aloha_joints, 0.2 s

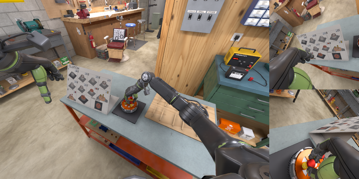R joints 54 22 -45 66 76 -77 -53, 566 -100 115, 0 -1 -100, 19 98 -1, 16, tips 15 32 124, 24 63 126, 6 63 125, -10 40 65, -22 39 59. L joints 103 53 -66 122 81 -101 65, 424 194 426, 0 -1 -100, -100 0 0, 96, tips 15 12 123, 21 -106 124, 4 -106 125, -13 -107 122, -28 -104 102. Torso joints 462. Base. Camera 105 -17 657, 72 -17 -67, -22 -97 0
[1.801, 0.923, -1.145, 2.128, 1.408, -1.769, 1.138, 1.00, 0.015, 0.012, 0.123, 0.021, -0.106, 0.124, 0.004, -0.106, 0.125, -0.013, -0.107, 0.122, -0.028, -0.104, 0.102, 0.948, 0.380, -0.782, 1.154, 1.328, -1.340, -0.928, 0.16, 0.015, 0.032, 0.124, 0.024, 0.063, 0.126, 0.006, 0.063, 0.125, -0.010, 0.040, 0.065, -0.022, 0.039, 0.059, 0.462, 0.000, 0.000, 0.000]

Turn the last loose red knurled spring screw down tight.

[1.803, 0.922, -1.145, 2.125, 1.408, -1.771, 1.137, 1.00, 0.015, 0.012, 0.123, 0.021, -0.106, 0.124, 0.004, -0.106, 0.125, -0.013, -0.107, 0.122, -0.028, -0.104, 0.102, 0.831, 0.441, -0.747, 1.418, 1.037, -1.212, -0.347, 0.00, 0.017, 0.051, 0.117, 0.022, 0.051, 0.122, 0.005, 0.053, 0.121, -0.010, 0.040, 0.063, -0.021, 0.040, 0.056, 0.461, 0.000, 0.000, 0.000]
